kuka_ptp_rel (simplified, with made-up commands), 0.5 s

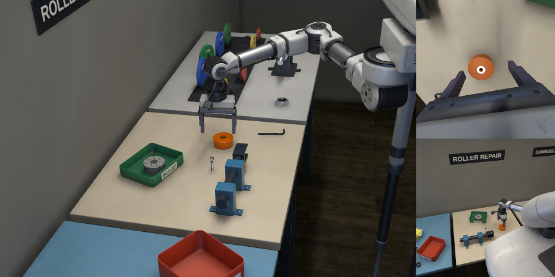R joints 74 96 -96 100 -86 82 -58, 712 -216 68, 1 0 -100, 99 -12 1, 96. Torso joints 671. Base. Camera 674 1361 984, 4 -86 -52, -100 -2 -5

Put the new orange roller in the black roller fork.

PTP_REL {A1 2.32, A2 -0.51, A3 -0.02, A4 1.77, A5 -0.83, A6 -0.18, A7 4.13}
SET_torso({t1 1.5})
